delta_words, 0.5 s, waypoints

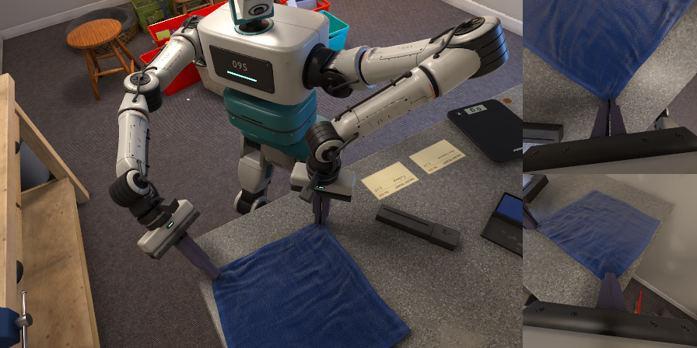R -190 720 345, 52 78 -36, -57 0 -82, 0. L 65 726 472, -1 100 -1, -94 0 33, 4. Camera 741, -8 75 65, 99 11 0

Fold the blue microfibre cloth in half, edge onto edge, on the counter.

R right 5 up 19 near 2 tipnear 1 open 35 L right 1 down 3 tipaway 0 close 4
